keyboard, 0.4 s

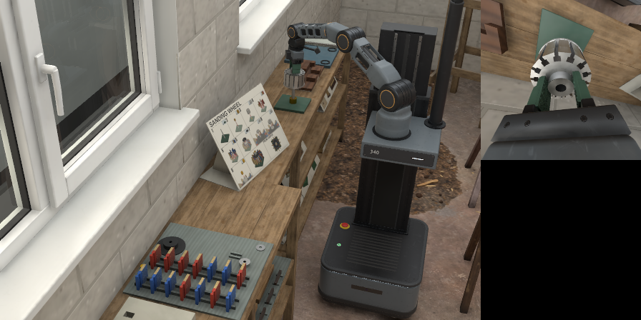R 259 1242 2815, -1 100 0, 17 1 -98, 39. Base. Camera 1437, 0 53 85, 100 0 0

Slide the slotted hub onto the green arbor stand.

> f24 x39
